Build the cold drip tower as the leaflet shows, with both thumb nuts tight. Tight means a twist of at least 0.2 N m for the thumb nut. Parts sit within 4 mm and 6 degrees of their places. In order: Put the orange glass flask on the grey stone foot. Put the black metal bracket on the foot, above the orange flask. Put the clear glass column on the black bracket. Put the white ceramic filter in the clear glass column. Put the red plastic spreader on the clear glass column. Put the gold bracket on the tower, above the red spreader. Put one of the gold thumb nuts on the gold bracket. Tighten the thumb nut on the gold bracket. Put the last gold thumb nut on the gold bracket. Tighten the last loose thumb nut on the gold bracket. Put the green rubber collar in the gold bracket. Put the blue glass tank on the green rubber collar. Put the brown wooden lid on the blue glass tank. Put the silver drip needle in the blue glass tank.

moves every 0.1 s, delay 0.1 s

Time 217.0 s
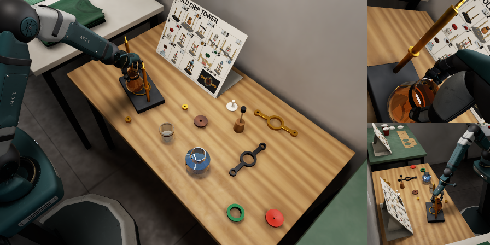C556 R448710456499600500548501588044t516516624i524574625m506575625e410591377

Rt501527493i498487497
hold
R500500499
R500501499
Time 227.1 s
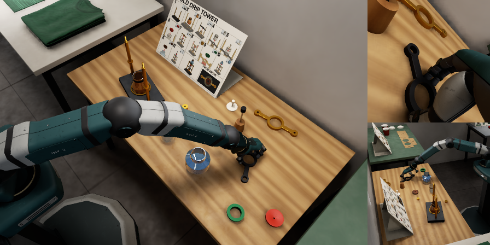C556 R562737372506599488591500541057t514512624i524583625m507584626e463635346

Rt501517498i499492500m500491498
Rt502526496i499487499m500486497
hold
Rt502527495i499486499m499485497
Rt502527495
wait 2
R500490500
R500477500
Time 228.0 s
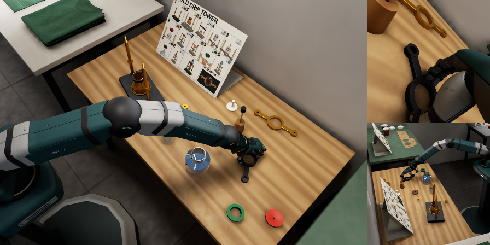C556 R562737372506599488591499540055t514512624i524582626m506583626e463635346

R500461499
R499453499
R500447500
R498446502
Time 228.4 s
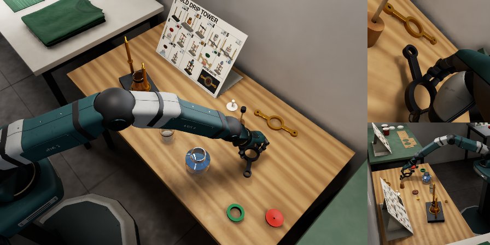C556 R562723372506599488591499541055t514512624i524582626m506583625e460624345

R491448506500499501500
R483453511500498501500
R473461518500496500500
R465470524500495500500
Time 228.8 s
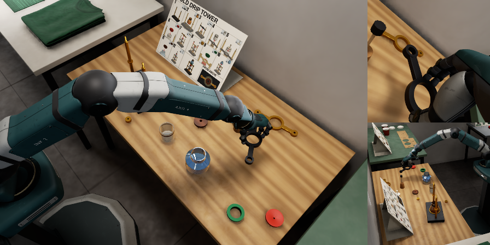C556 R558701375506599488591500542055t514512624i524582626m506583625e453610345

R461476527500494501500
R459480529500494501500
R458482529500494501500
R457481529500493501500
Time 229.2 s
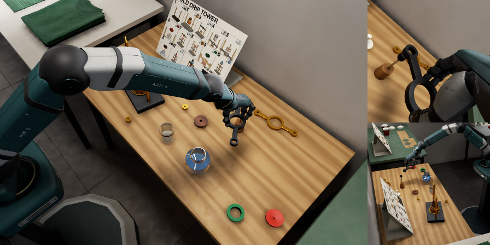C556 R542689386507599489587499549055t514512624i524582626m506583625e441596348

R457481529500493500500
R457482530500493500500
R458482530500492501500
R457481531500492501500
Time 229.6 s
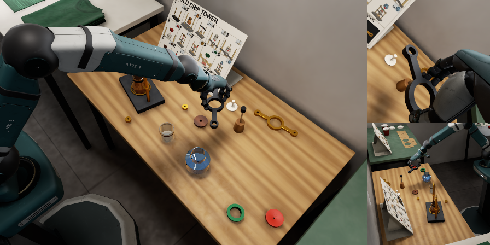C556 R523681398509599490581499558055t514512624i524582626m506583625e429586349

R457481530500492501500
R457481530500492501500
R457482531501491500500t503527495i498486498
R457482531501491500500
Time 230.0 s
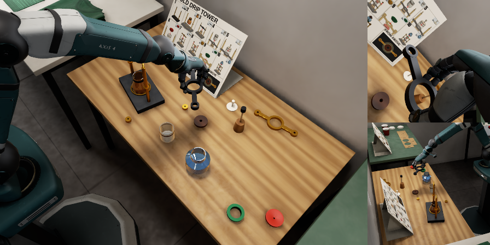C556 R505673410509599491573499568055t514512624i524582626m506583625e417579349

R457481531500491501500
R457482531500491501500
R457484531500490501500
R456486532500490501500
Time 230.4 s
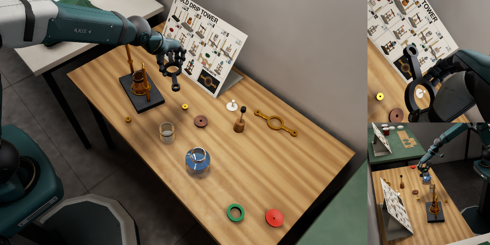C556 R487665423510599493563499578055t515512625i524581626m506583625e407575348

R457492536501490501500
R459499538501490501500
R461507539500489500500
R463513540500489500500
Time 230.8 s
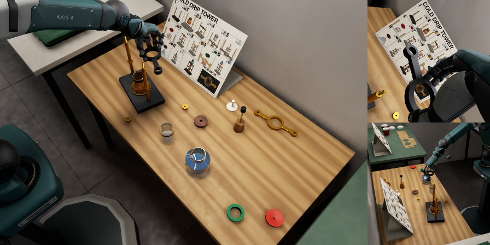C556 R469662437510599495551499586055t515512625i524581626m506582625e402574350

R466516539500491500500
R469515535501492501500
R476512527501494500500
R483508518501496500500
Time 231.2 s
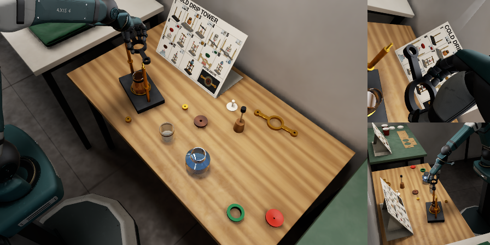C556 R456668453511599496538499593055t515512625i523581626m506582625e402577358

R491504510
hold
hold
R499499500
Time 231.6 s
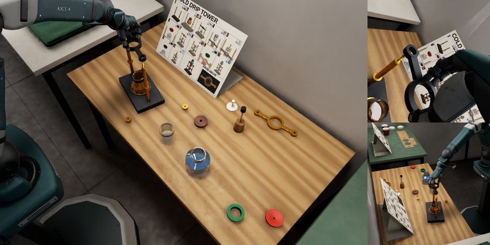C556 R451670458511599497534499594055t515512625i524581626m506582625e401578361

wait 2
R499504500499500501500
R498509500
R499510500499500501500
R499508499t501528494m501486496
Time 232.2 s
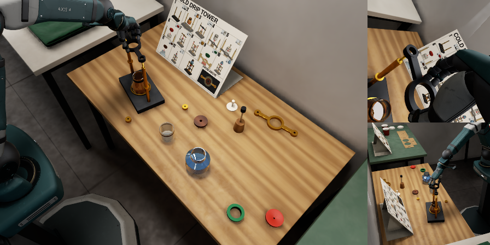C556 R451672458510599497534500594055t515512625i524581626m506582625e402579362

R500507499
R500508500
R500508500
R500507500
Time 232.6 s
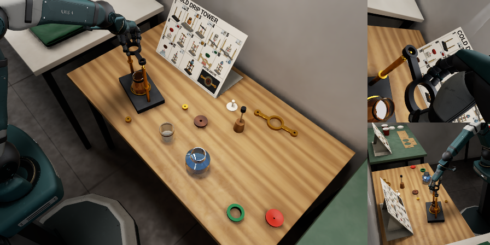C556 R450676458510599496534500594055t514512624i524581626m507582625e403580364

R500507500
R500507499
R500508499
R500507500
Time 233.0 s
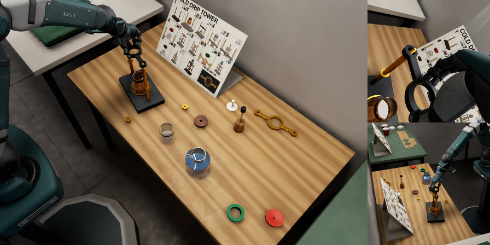C556 R450679458510599496534500594055t514512624i524581626m507582625e403580365

R500504500
hold
hold
hold
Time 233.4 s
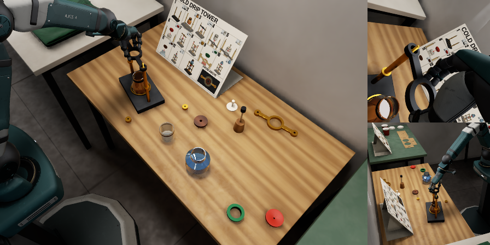C556 R450681458510599496535500594055t514512624i524581625m507582625e404581366

R501500500
hold
hold
hold
R500499500
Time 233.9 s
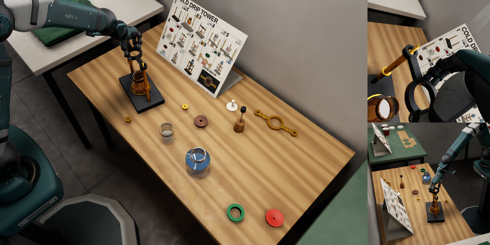C556 R451681458510599496535500594055t514512624i524581626m507582625e404581366

hold
R500500500
R499500499499499500500
hold
R499500500
R499500500500499499500
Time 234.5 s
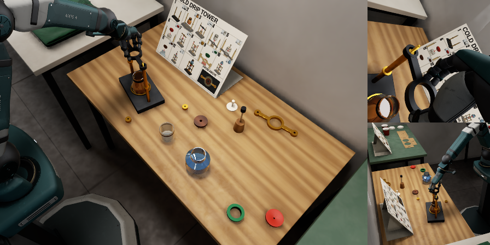C556 R451681457510599495534501594055t515512624i524581625m507583625e404581366

hold
R499499500500500500500
R500499500
R500499500500501500500
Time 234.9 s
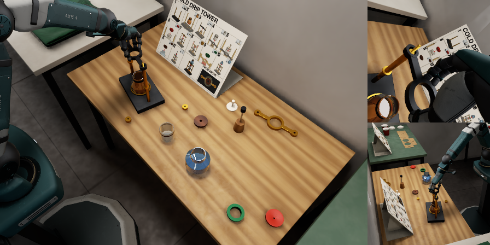C556 R451681458510599495534501594055t515512624i524581625m507583625e404581366

hold
R500499500500500500500
hold
hold
R499507500500501501500
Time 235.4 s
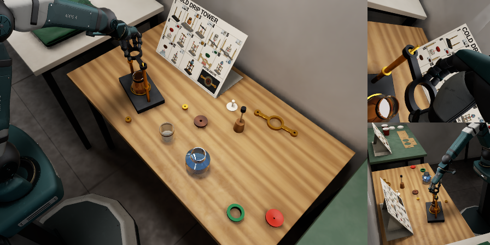C556 R451681458510599495534501594055t514512624i524581625m507583625e404581366

R500514500t503528495
R500520500500501501500
R500522500
R500523500
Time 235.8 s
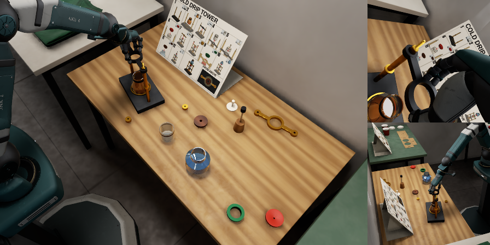C556 R451687458509599495535501594055t515512624i524581625m507582625e405583368

R500525500
R500526500
R500524500
R500520499
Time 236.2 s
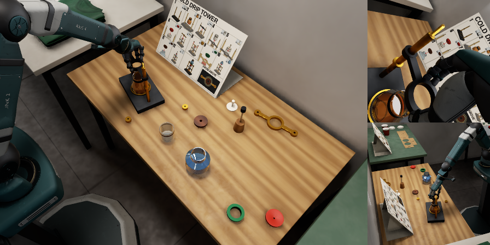C556 R451698458509600495535502593055t515512624i524581625m507582625e408587373

R500516499
R500512500
R500509500
R500504500
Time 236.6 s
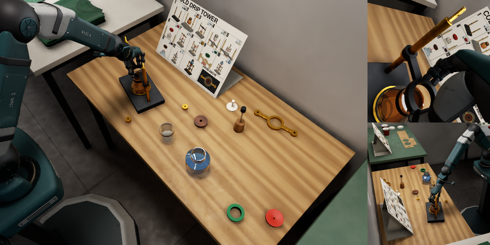C556 R451705458509600495536502593055t515512624i524581626m507582625e410590377

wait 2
R500500500t501514499i499493500m500493499
Rt501500500i500500501m500499500
Rt500498500i500502500m500502500
Rt500497500i500504500m500504500
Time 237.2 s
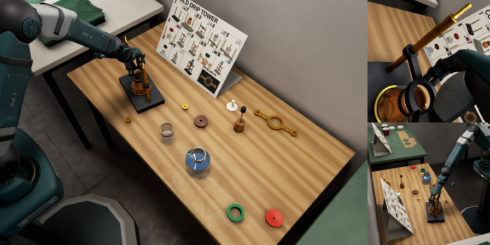C556 R450706458509600495536501593057t514511624i524582626m507583625e410591377

Rt500490500i500510499m500511500
Rt500487499i500512499m500512500
Rt501492500i500508500m500506500
Rt501498500i500503500
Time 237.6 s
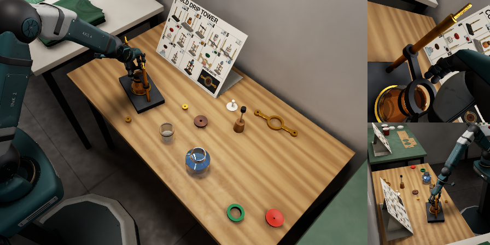C556 R450706458509600495536501593075t515502624i524591625m507592625e410591377

hold
Ri500499500
Rt500501500
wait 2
R500490499
R499480497
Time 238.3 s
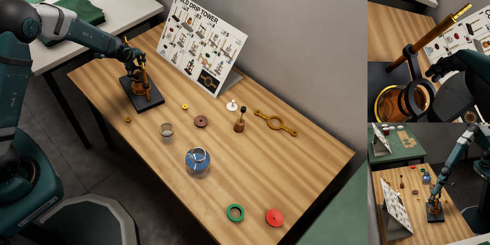C556 R451706458509600495536501593079t515500624i524594625m507594625e410591377

R493475486
R485475474
R480480464
R477488459
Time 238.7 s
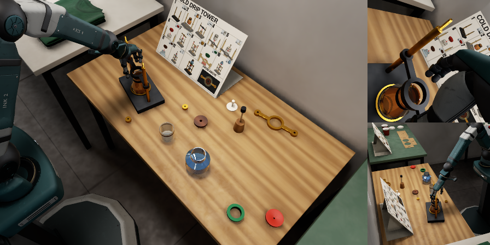C556 R447697452509600496536501593079t515500624i524593625m507594625e405583369

R476493456
R477495455
R486498454500503501500
R499503453500507501500
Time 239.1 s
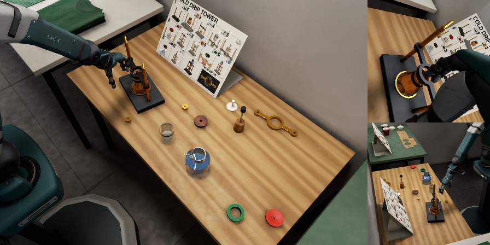C556 R437693433509600496536500593079t515500624i524593625m507594625e398575355

R517509460500511502500
R532514468500514502500
R542517474500516502500
R545518476501516502500
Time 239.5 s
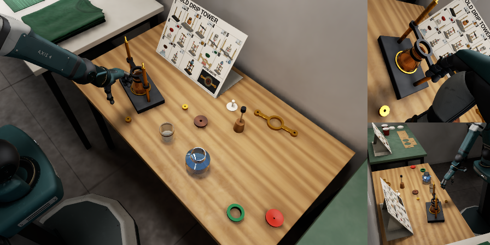C556 R442696416506600496550500587079t515500624i524593625m507594625e398573348

R547518477501515501500
R548518477501515501500
R547518478502515501500
R547517478502514501500
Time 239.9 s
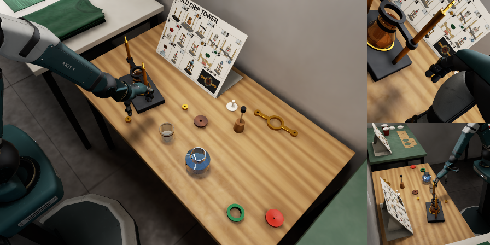C556 R461704407502600497568501573079t515500624i524593625m507594625e409577352

R545517478501513501500
R540516479501511500500
R530512484501509500500
R521507489501506500500
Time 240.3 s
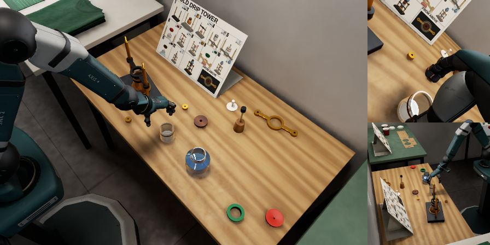C556 R479711399500600499581501559079t515500624i524593625m507594625e421582353

R512503493
hold
hold
hold
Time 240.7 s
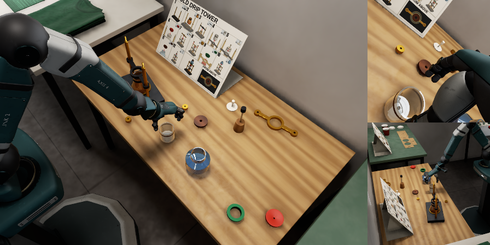C556 R484713396500600500584500554079t515500624i524593625m507594625e424584353

hold
hold
R498508500t500503500i500499500m499498500
R496516500t500507500i500497500m499496500
R497519500t500501500i500499500m500499500
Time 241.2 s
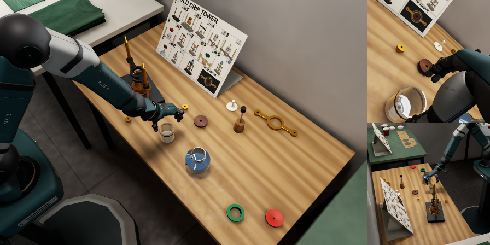C556 R484715396500600500584500554077t516501624i524593625m506593625e425585353

R499518500
R500517500
R500515500m500501500
R500508500
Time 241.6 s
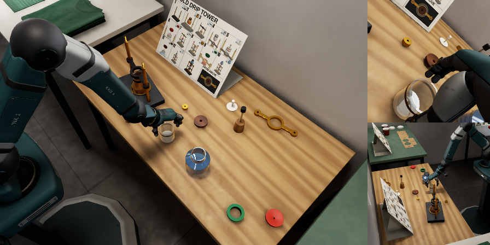C556 R483723396500600500584500554075t515502624i524592625m507592625e430589357

Rt500499500
hold
R500500500
Rt500506500i500495500m500494500
Rt500512500i500488500m500488500
Rt500512500m500488500
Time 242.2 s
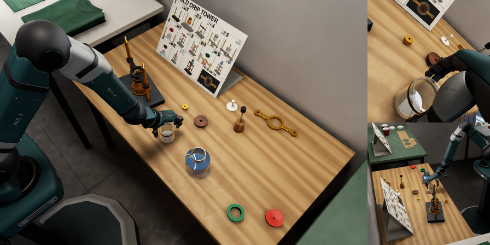C556 R483724396500600500584500554075t515502624i524591625m507591625e431591358

Rt500511500i500489500m500488500
Rt500501500i500499500m500499500
Rt500506500i500499500m500498500
Rt500513499i499497500m500496499
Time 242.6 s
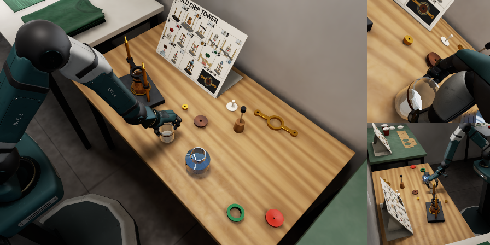C556 R483724396500600500584500554054t515512625i524580626m506580626e431591358

Rt501515498i499494499m500494498
Rt501516498i499491499m500490498
hold
hold
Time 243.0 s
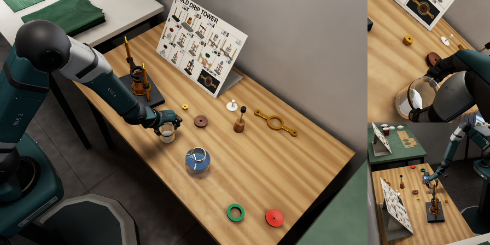C556 R483724396500600500584500554051t515514625i524580625m507581625e431591358

R500490500
R499478501
R495466503500499500500
R490458507500497500500
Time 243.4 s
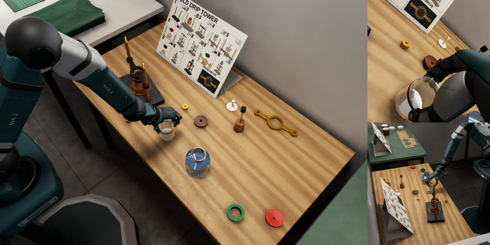C556 R483718396500600500584500554051t516514625i524580625m506580625e428588356

R483457512500495500500
R476460517500493500500
R470465522500492500500
R466468525500491501500
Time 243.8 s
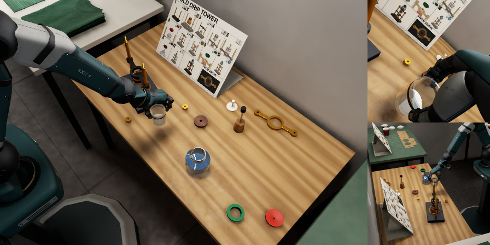C556 R475700402501600500579499561051t516514625i524579625m506580625e414578350

R464471526500490501500
R464471527500489500500
R464471527500489500500
R463471528500490501500
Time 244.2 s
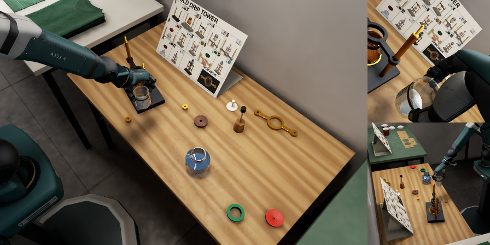C556 R460687412501600500569500573051t516514625i524579625m506580625e401572345

R464473531500489501500
R468477535500489500500
R478488542500491501500
R489499548500493501500
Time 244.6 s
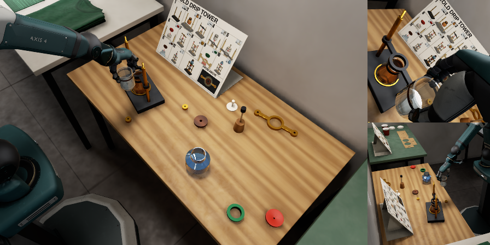C556 R447676426501600500556500583051t516514625i524579625m506580625e393570341

R500511551501495500500
R508518548501497500500
R511519544501498500500
R511518540501498500500
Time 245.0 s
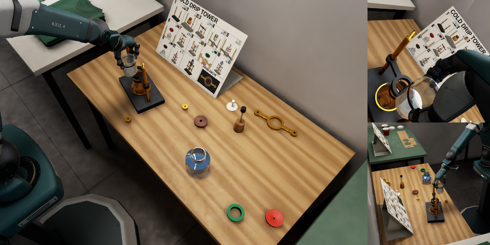C556 R448681446500600499550501586051t516514625i524579625m506580625e400575356

R508514530
R505509520
R503504510
hold
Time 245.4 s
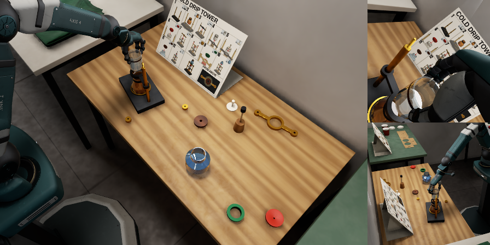C556 R451686458500600500549500587051t516514625i524579625m506580625e405582367

hold
hold
R500505499499499500500
R500510499
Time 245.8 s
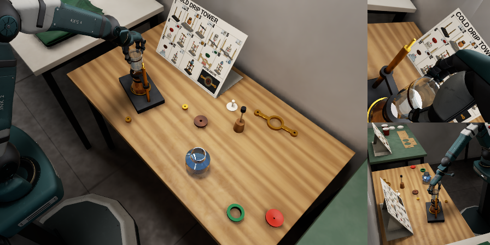C556 R451687458500600500549500587051t516514625i524579625m506580625e406583368

R500510499t500516497
R500508499
R500508499
R500508500
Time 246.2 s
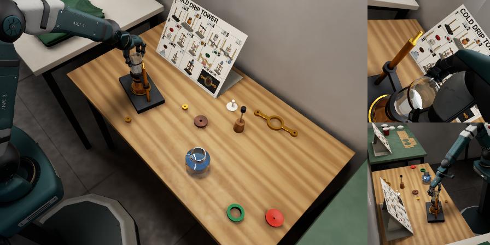C556 R451691457500600499548501588051t515514624i524579625m506580625e407584369

R500509500
R500508500
R500504500
hold
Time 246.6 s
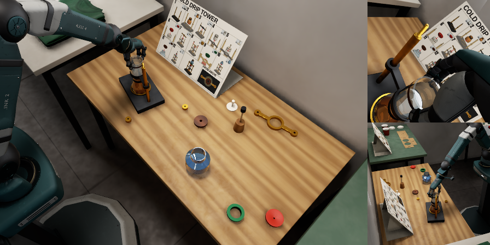C556 R451695458500600499548501588051t515514624i524579625m506580625e407586371

R500500500499500500500
hold
R500500500500500500500
hold
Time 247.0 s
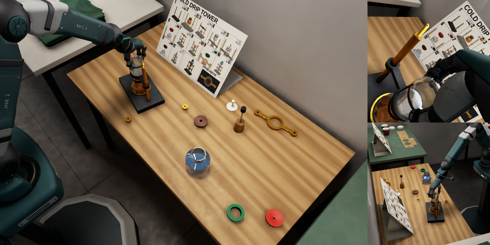C556 R451695458500600499548501588051t515514624i524579625m506580625e408586371

Rt500512499i500494500m500493499
Rt500504500i500498500m500498500
Rt500499500i500501500m500501500
Rt500497500i500503500m500503500
Rt500495500i500505500m500505500
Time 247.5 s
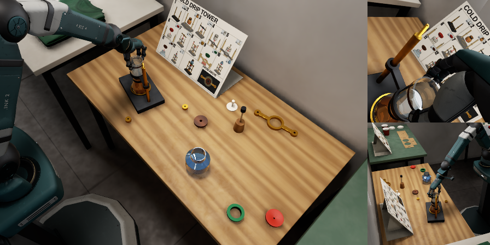C556 R451695458500600499548501588054t515512624i524580626m506581625e408586371

Rt500490500i499511500m500511500
Rt500492500i500509500m500508500
Rt500495500i500505500m500504500
Rt500499500
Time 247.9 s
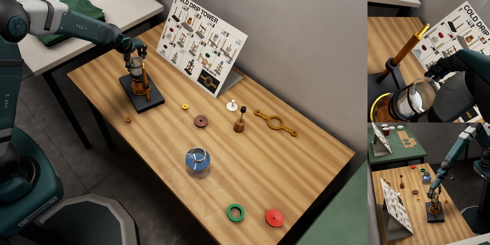C556 R451695458500600499548501588073t515503624i524590626m507591625e408586371

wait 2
R500490500
R501478499
R507466498500501500500
R515459498500503500500
